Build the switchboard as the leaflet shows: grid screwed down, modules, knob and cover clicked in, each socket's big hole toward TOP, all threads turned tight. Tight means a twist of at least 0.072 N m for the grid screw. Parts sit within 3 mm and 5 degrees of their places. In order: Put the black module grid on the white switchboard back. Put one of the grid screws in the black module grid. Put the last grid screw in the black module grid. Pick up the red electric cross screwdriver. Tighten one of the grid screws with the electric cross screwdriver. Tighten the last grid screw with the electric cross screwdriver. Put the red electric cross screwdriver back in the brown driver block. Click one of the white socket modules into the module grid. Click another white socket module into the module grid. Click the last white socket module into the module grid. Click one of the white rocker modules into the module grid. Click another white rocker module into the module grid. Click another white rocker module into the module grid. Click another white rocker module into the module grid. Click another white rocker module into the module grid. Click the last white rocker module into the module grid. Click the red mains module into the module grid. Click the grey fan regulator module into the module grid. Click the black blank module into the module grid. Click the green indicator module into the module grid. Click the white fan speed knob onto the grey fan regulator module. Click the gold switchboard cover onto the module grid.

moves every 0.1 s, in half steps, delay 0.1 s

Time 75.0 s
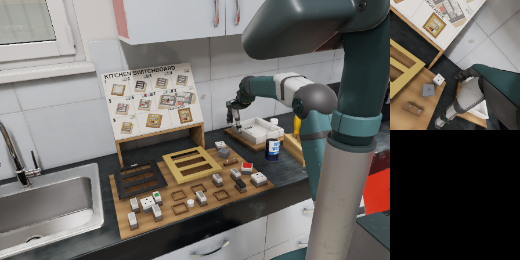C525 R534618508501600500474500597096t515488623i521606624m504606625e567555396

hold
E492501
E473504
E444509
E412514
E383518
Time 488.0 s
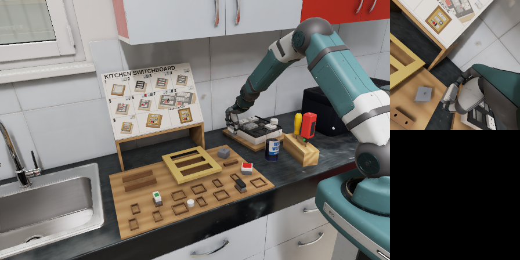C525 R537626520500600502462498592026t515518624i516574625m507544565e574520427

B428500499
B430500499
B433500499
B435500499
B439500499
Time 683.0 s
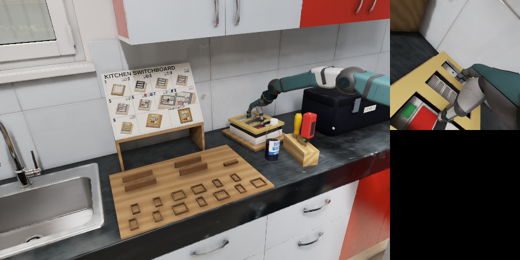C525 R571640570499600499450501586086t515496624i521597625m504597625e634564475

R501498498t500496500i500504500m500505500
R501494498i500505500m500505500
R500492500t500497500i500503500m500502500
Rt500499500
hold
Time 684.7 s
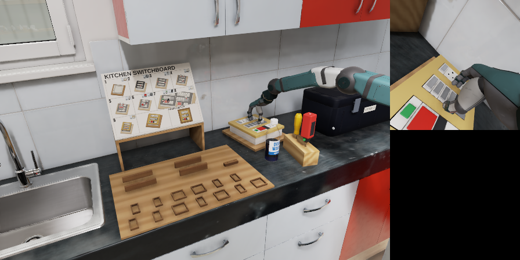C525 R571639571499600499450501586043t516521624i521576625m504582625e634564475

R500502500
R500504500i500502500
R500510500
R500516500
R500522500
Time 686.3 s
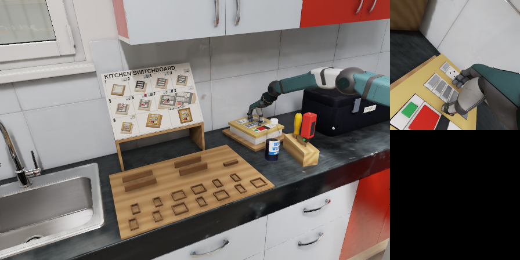C525 R571641570499600499450500586054t515513625i521581625m504582626e634565475

R507418486m501499500
R509414480500498500500
R511414476
R511420476
R509436480
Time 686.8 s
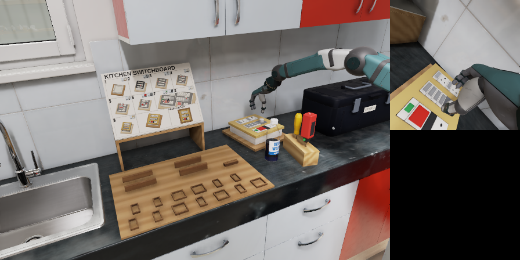C525 R574619566499600500449499586054t515512625i521581625m504581626e636547471

R506456484
R503478492
hold
hold
hold
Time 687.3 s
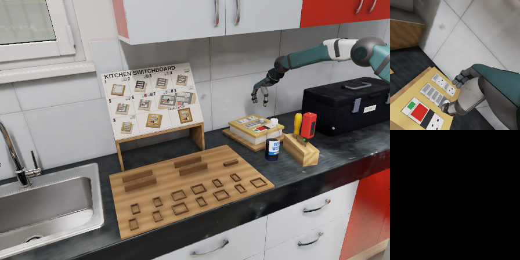C525 R575611563499600500449500586054t515512625i521581625m504581626e638538467

hold
hold
hold
hold
hold
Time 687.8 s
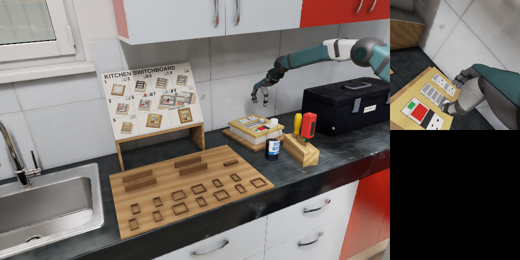C525 R575611564499600500449500586054t515512625i521581625m504581626e638538467

hold
hold
hold
hold
hold
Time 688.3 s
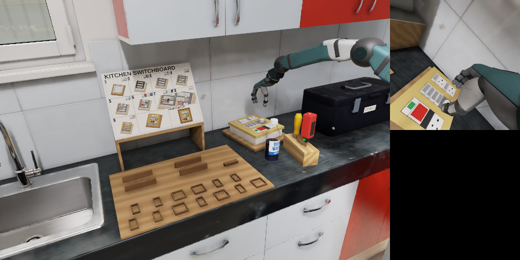C525 R575611564499600500449500586054t515512625i521581625m504581626e638539467

done
